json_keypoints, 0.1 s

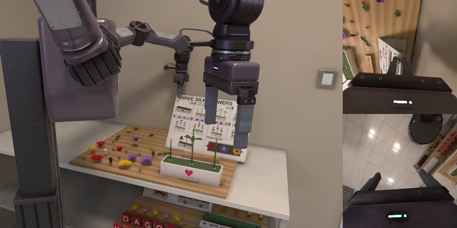R 291 -438 458, 0 0 -100, 0 100 0, 110. L 529 581 279, 0 0 -100, 60 80 0, 16. Base. Camera 75 -857 622, 26 92 -29, 96 -26 3
{"right": {"points": [290.9, -437.7, 577.9, 290.8, -502.7, 457.9, 290.6, -372.7, 457.9]}, "left": {"points": [529.4, 580.8, 398.8, 539.5, 595.0, 278.8, 518.1, 566.7, 278.9]}, "base": [0.0, 0.0, 0.000]}

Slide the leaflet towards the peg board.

{"right": {"points": [290.6, -437.7, 577.9, 290.5, -502.7, 457.9, 290.4, -372.7, 457.9]}, "left": {"points": [528.7, 579.7, 398.9, 539.1, 593.5, 279.0, 518.6, 566.4, 278.9]}, "base": [-0.1, 0.0, 0.000]}
